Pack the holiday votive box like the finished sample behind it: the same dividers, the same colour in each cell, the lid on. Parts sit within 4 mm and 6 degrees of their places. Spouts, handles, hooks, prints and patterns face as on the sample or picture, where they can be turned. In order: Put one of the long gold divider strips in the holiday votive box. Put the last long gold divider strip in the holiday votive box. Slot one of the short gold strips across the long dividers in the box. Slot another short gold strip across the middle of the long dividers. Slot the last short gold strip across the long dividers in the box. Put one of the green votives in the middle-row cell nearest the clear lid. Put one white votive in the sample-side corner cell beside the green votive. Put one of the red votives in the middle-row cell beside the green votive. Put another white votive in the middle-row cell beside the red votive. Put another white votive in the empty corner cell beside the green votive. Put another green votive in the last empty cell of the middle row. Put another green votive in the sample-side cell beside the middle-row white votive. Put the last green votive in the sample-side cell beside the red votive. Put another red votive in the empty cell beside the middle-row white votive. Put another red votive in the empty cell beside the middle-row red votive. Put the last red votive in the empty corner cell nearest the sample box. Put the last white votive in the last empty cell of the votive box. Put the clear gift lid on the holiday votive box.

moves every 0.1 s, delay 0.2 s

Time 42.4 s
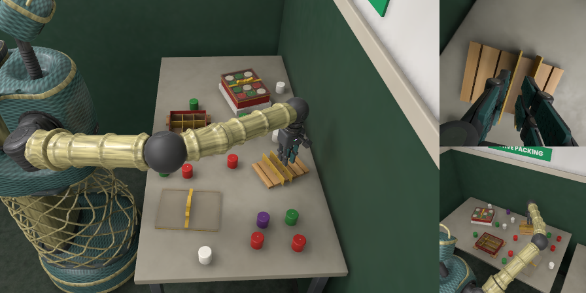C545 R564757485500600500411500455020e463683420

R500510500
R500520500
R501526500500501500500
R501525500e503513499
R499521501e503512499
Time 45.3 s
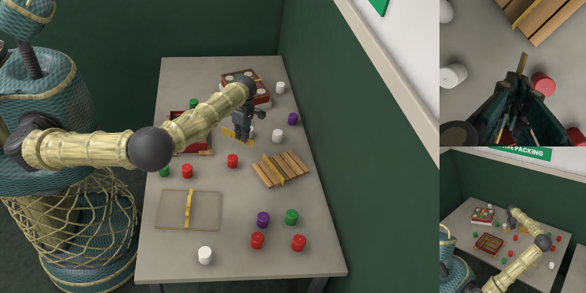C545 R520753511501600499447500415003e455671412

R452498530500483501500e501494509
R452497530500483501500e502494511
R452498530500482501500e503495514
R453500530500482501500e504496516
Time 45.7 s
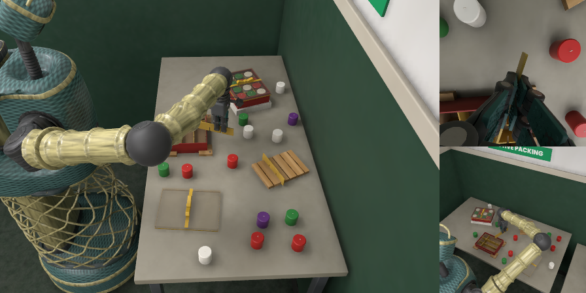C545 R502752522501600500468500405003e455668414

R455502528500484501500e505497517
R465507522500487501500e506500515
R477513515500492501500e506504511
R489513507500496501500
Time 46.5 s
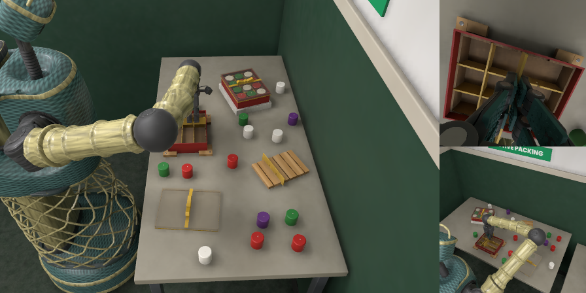C545 R472756539500600500504500400002e458667424

R500500500
hold
R500501500
R500501500500499500500
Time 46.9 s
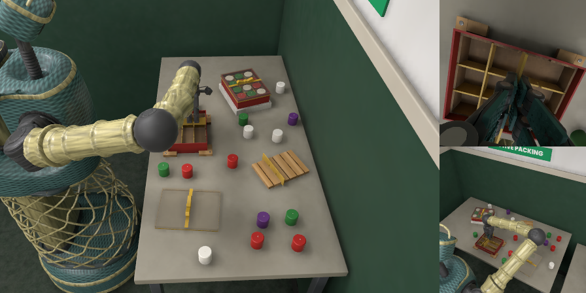C545 R472756540500600500504500400003e458667424

R500502500
R500503500
R500504500
R500504501
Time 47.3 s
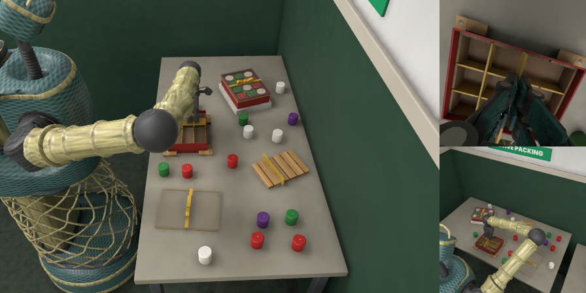C545 R472757539500600500505500400002e458667424

R499505501
R500505500
R500505500
R500505500
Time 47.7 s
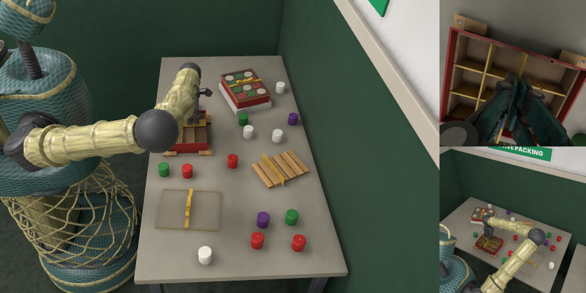C545 R472759540500600500505500400002e458668424

R500505500
R500505500e503507498
R500505500e503506499
R500505500
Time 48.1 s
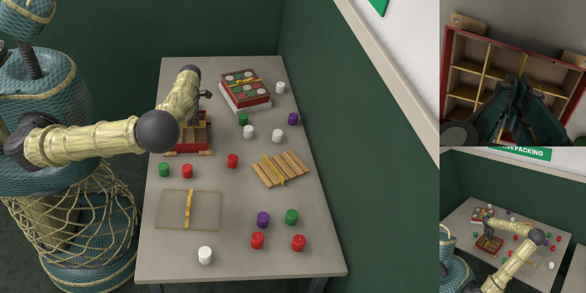C545 R472761539500600500505500400002e459669425

hold
hold
hold
R500507500
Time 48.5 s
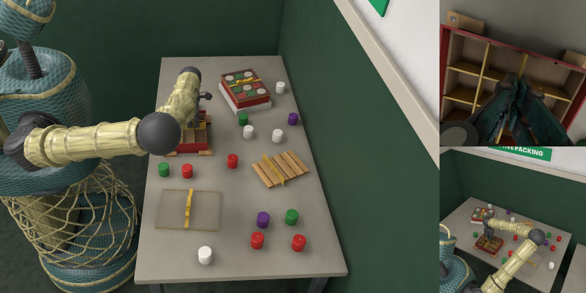C545 R472763539500600500505500400002e460670425

R500514500
R500518500
R500517500
R500514500
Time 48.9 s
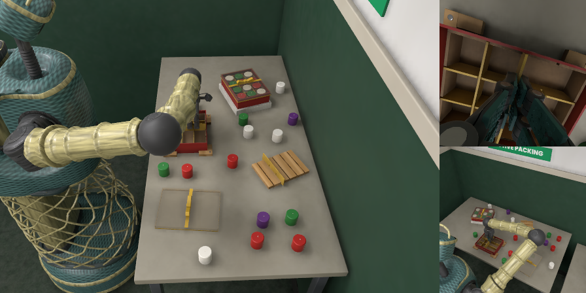C545 R472765539500600500505500400002e460671425

R500510501e503507500
hold
hold
hold
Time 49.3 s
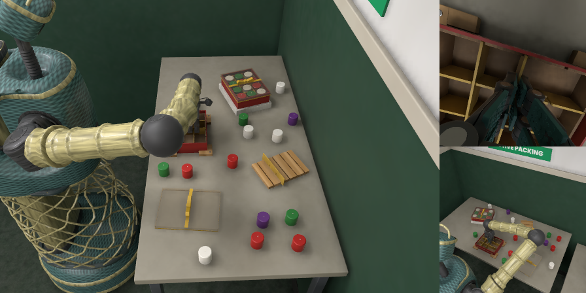C545 R472771539499600500505500400003e461674426

R500501500500500500514
hold
hold
hold
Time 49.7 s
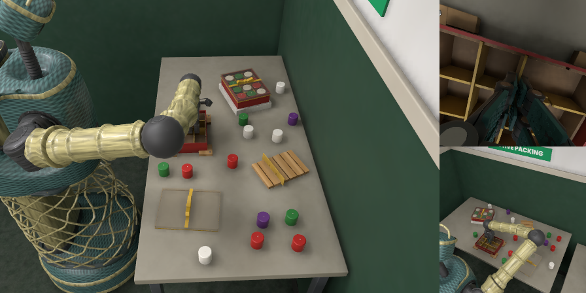C545 R472771539500600500505500400002e462674426

R500497501
R500485500
R500471500
R502457498500501500500e489481492
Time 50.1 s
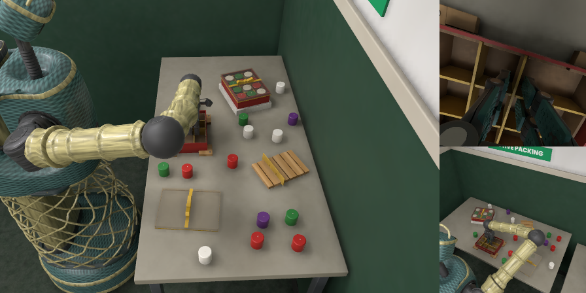C545 R472771539500600500505500400020e462674426

R505450496500503500500e487480490
R512448491500505500500e486480487
R518450487500507500500e486481486
R526458481500511500500e486485485
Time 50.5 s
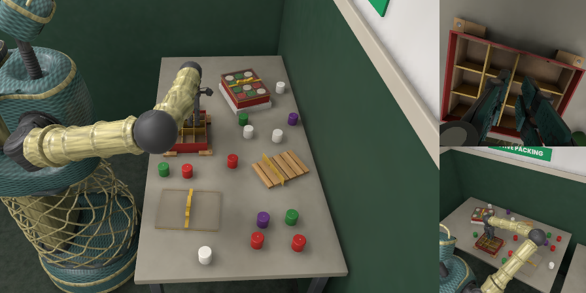C545 R474754538500600500503500400020e457666422

R534467476500514500500e488490484
R540477472500516500500e491496485
R543485469500517500500e493499486
R544495468499518500500e496503488
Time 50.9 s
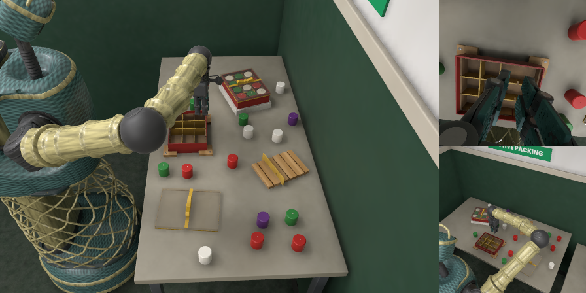C545 R483737532500600500490500400020e451660416

R545500468500518500500e498505490
R545503468500518500500e499506492
R545504468499518499500e501507494
R545504468499519499500
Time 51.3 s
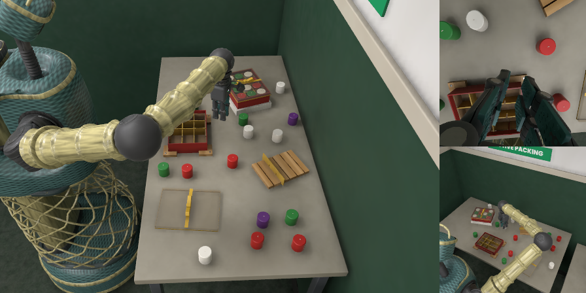C545 R504732517499600501462500407020e449661410

R546504468500519499500
R546504467500518499500e504508499
R545504467499518499500e505509501
R545506468499518499500e507510504
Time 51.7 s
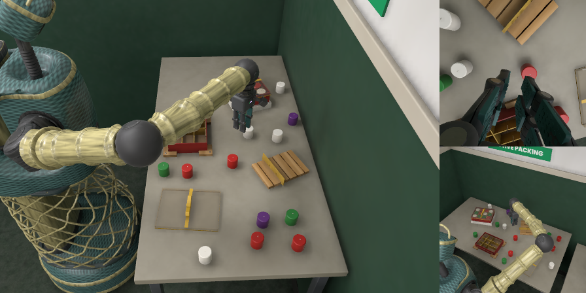C545 R521733505499600500441500420020e450664408

R544509470500518499500e508511506
R541518472500517499500e510514507
R536529475499514499500e512519507
R526540483499510499500e511521504
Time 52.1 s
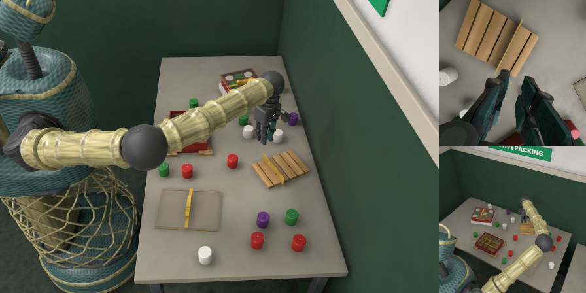C545 R543736489499600501419500441020e453668410

R515544491500506499500e509521501
R506535496e506516499
R501523499e503510498
R499511501
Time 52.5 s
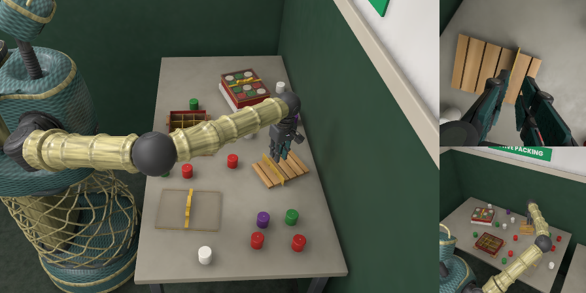C545 R555751481499600501411500455020e457677411

hold
R500500501
hold
R500501501
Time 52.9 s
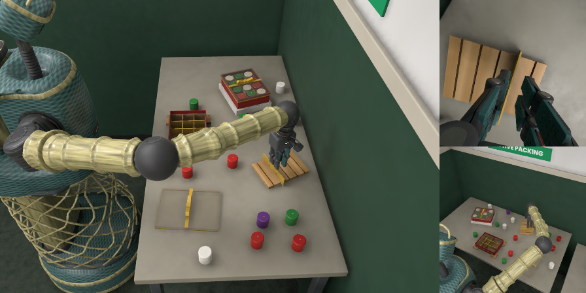C545 R556758481500600500411500455020e458680411

R500510501
R500519501
R500524500
R500524500
R500521500e504513499
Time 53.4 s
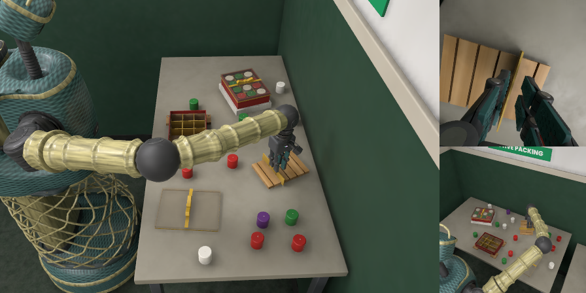C545 R556763481500600500411500455020e459681411

R500516500
R500509500
hold
hold
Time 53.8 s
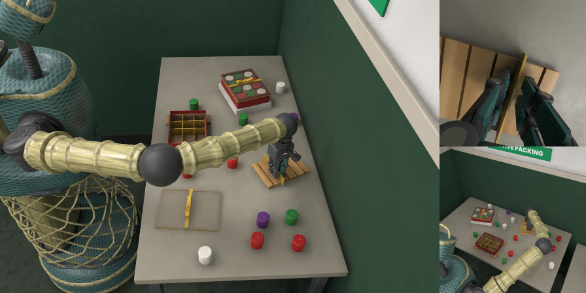C545 R556771481500600500411500455020e460686411

R500499500500500500480
hold
hold
hold
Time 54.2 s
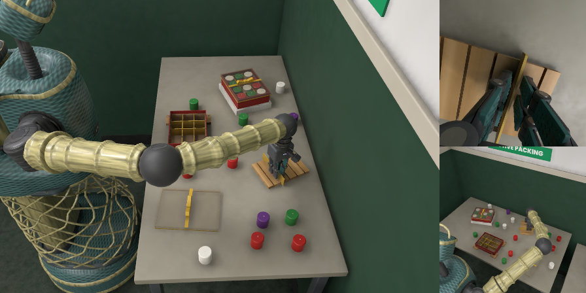C545 R556772481500600500411500455016e460686411

R500498501
R500490501
R498480501
R493470504500498500500
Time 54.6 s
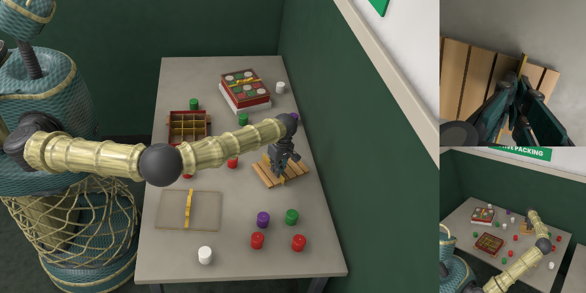C545 R556771481500600501411500455002e460686411

R485466509500494500500e492483495
R473471516499489500500e490484491
R463481521499485500500
R457490524500483501500
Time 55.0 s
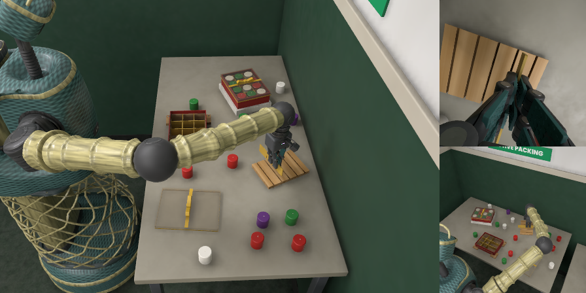C545 R551759483501600500413501450002e458680410

R456494525500482501500e491491490
R456497526500482501500e493494492
R456498526500482501500e494494494
R455497526500482501500e495493496
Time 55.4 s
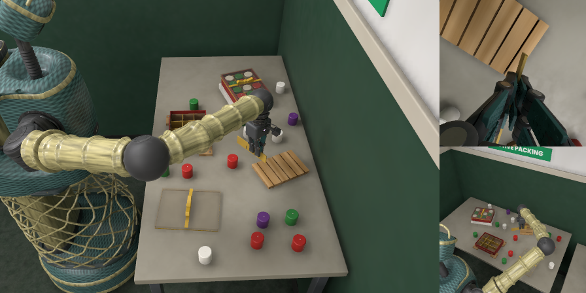C545 R535754492501600500427500432002e453674406

R455497526500482501500e496494498
R455497526500482501500e497494499
R455498526500482501500e498495501
R456498526500482501500e499495503
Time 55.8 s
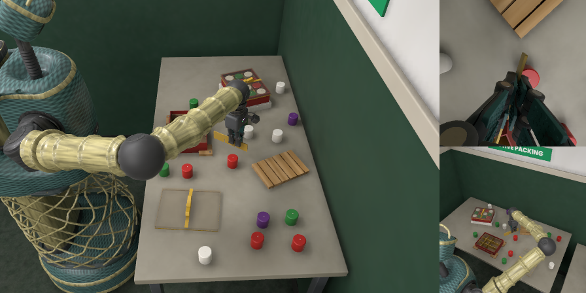C545 R514753504501600500450500413002e451670404

R455498526500482501500e500495505
R456497525500482501500e501494507
R456497526500482501500e502495508
R457499526500483501500e503495510
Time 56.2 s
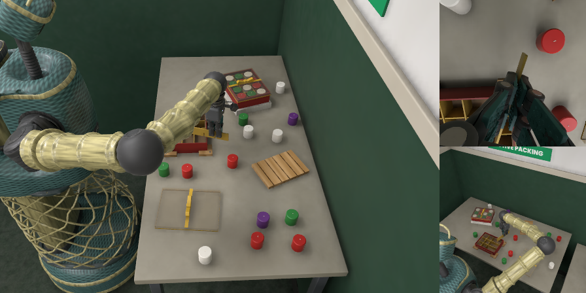C545 R494752515501600500475500403002e450668405

R460503524500484501500e505498512
R470508518500488501500
R481513510500492501500
R492512504
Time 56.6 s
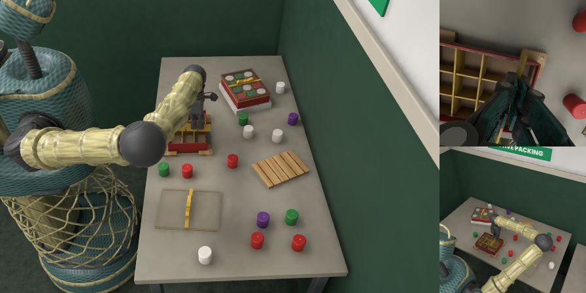C545 R476752525501600500500500400002e452665410

R498508502
R500504501
hold
hold
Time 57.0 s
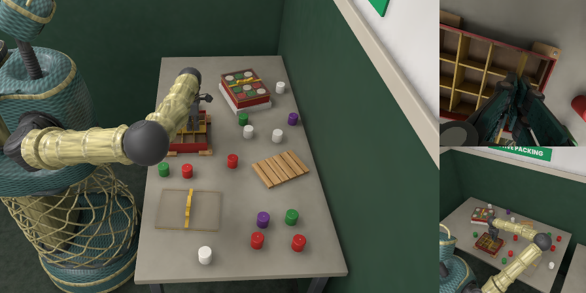C545 R473756527500600500504500400002e453667412

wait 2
R500501500
R500502500
R500503501
R500503501500499500500
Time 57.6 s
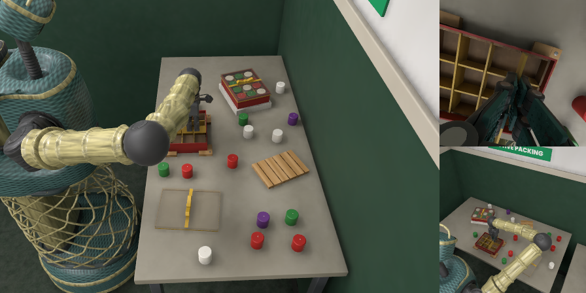C545 R473756527500600500504500400002e453667412

R500504500
R499505500
R499505500
R500504500
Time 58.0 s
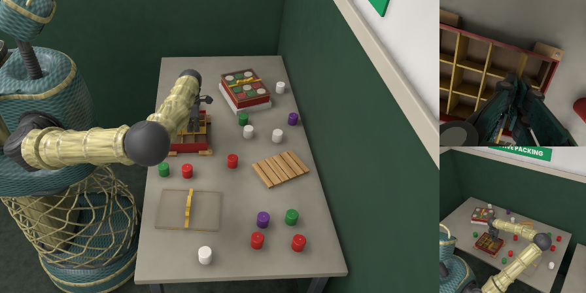C545 R473758527500600500505500400002e454668412

R500504500
R500505500e502505498
R500505501
R500505501
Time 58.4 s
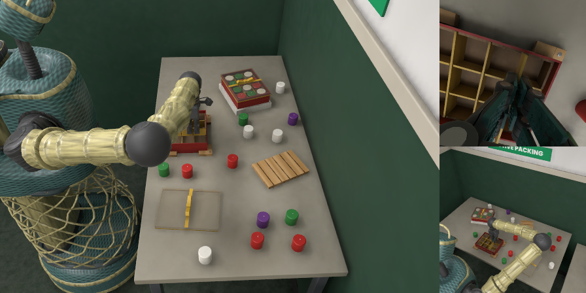C545 R473760527500600500505500400002e454668413

R500505500
R500504500
R500499500
hold
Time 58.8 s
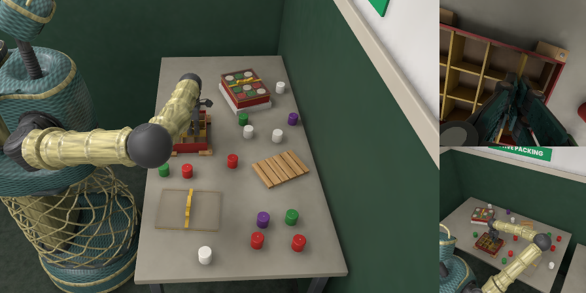C545 R473762527500600500505500400002e455670413

hold
hold
hold
hold
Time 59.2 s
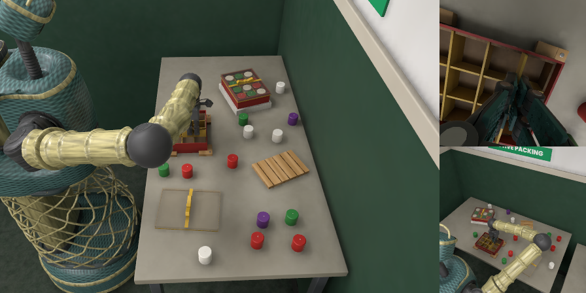C545 R473762527500600500505500400002e455670413

hold
R500500501500501500500
R500501501
hold
R500502500
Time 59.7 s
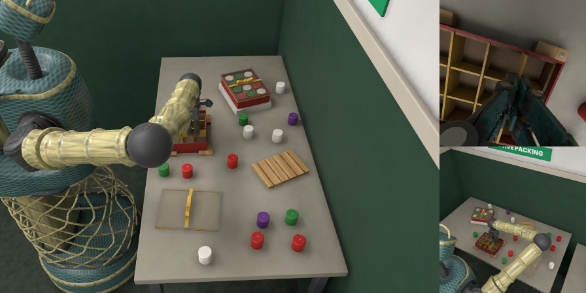C545 R473762527500600500504500400002e455670413

R500503500
hold
hold
R500502500
R500501500500499499500
hold
hold
R500502499
R500503500
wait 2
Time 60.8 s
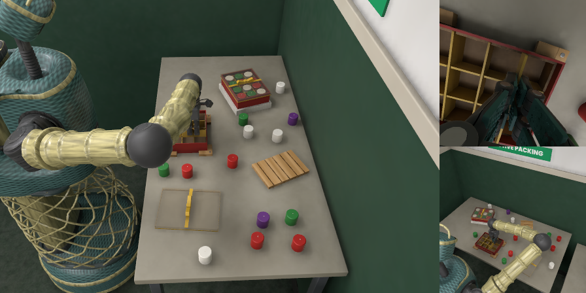C545 R473762527499600500505500400002e455670413

R500500500
R500498500
hold
R500498500
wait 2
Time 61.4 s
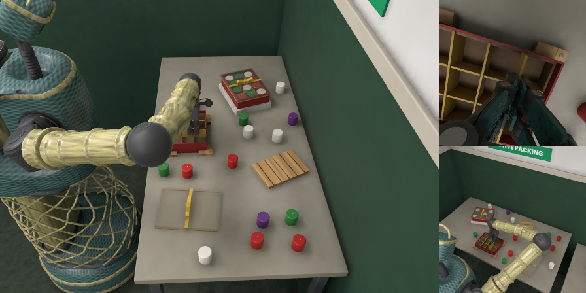C545 R473762527500600500505500400002e455669413

hold
R500500500
R500501500
R500502500
R500503500
R500503500
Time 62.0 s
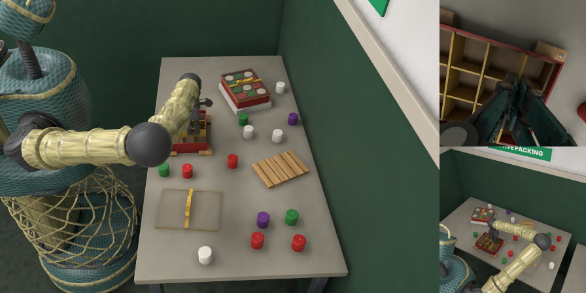C545 R473762527500600500505500400002e455669413

R500503500
R500502500500501500500
hold
hold
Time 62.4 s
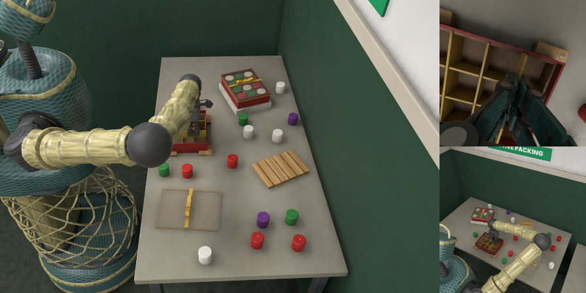C545 R473763527500600500505500400002e455669413

R500499501
hold
R500499501
hold
R500500501
R500501501
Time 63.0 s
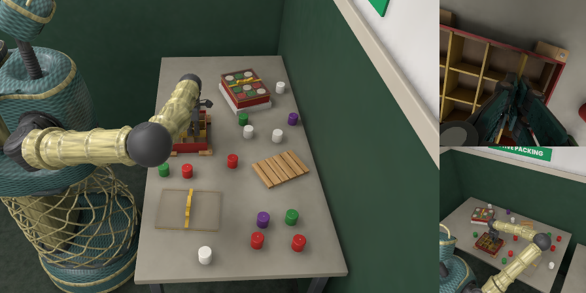C545 R473763527500600500504500400002e455669413

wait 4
R500507500e502506497
R500514500e504510499
R500518500
R500518500
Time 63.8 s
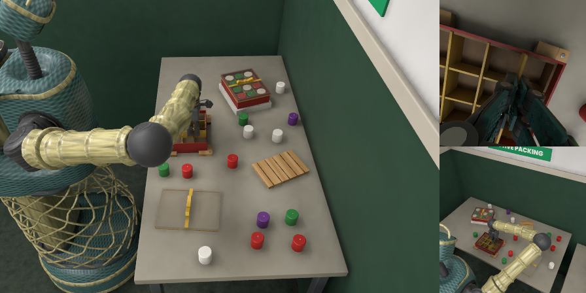C545 R473763527500600500504500400002e455670413

R500514500
R500509500
hold
hold
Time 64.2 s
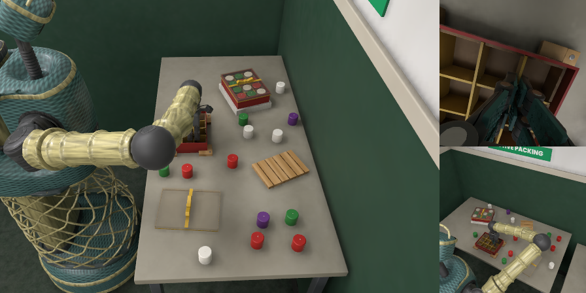C545 R473770527500600500504500400002e457673414

hold
R500501501500500500514
hold
hold
hold
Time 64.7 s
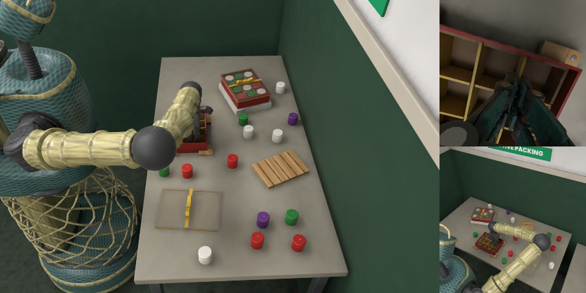C545 R473771527500600500505500400002e457673414

hold
hold
R499492500
R499479500e495492495
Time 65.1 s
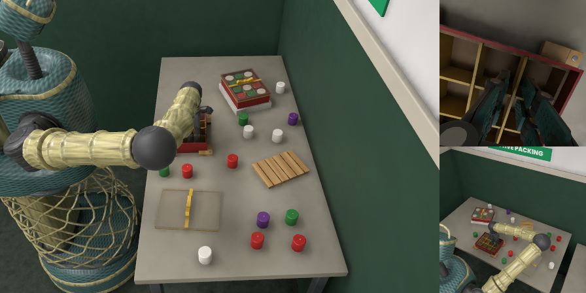C545 R473771527500600500505500400020e457674414

R501465499500501500500e491486493
R503454497500502500500e487480491
R506448493500503500500e484478489
R511447488500505500500e483479486
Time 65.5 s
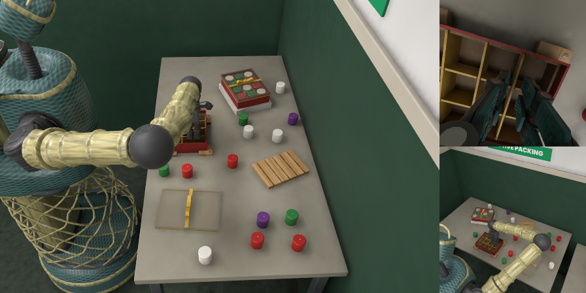C545 R473763527500600500504500400020e455670413

R517452481500509500540e482483483
R524458474500512500540e482487481
R529467469500515500540e483491480
R533476464500517500500e485495480
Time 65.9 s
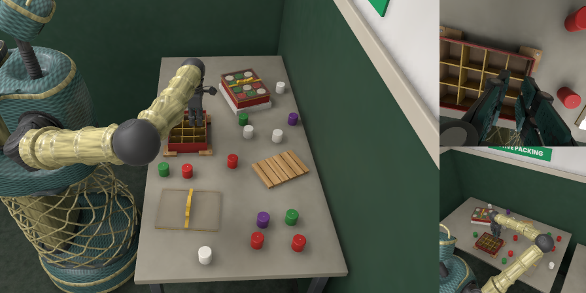C545 R478741522500600500496500400022e448661406

R535484461499518500500e488499481
R536490460500519500500e490502483
R538495460500519500500e491503484
R538497459500519500500e493504487
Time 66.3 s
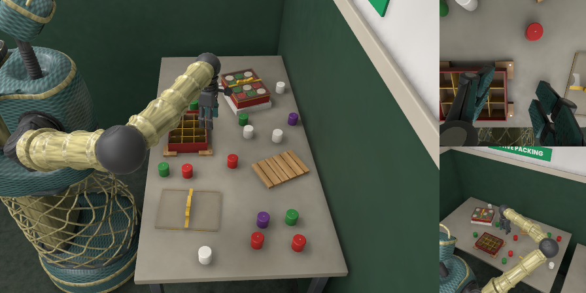C545 R492729507500600500472500404062e441659398

R538498459499519499500e494504488
R537498459499519499500e496505491
R537499459499519500500e497505493
R538499459500519500500e498504495
